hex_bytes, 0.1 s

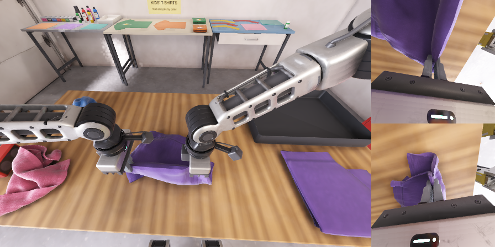R 35 415 183, 0 100 0, -4 0 -100, 4. L -178 415 190, 1 100 0, -3 0 -100, 7. Base. Head 0 48. Camera 522, 0 74 67, 100 0 0

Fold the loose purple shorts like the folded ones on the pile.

7E8874852800800800FFF7E8873851800800800F64800800800800800
